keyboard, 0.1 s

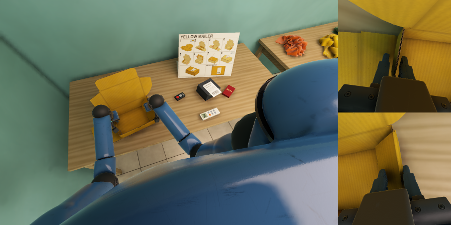R -121 761 453, -27 88 39, 88 6 46, 33. L -345 789 366, -11 96 24, 91 0 41, 22. Base. Camera 831, 0 88 48, 100 0 0

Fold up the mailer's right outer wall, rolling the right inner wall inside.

R> x2 L> r20 s3 k3 q2 l1
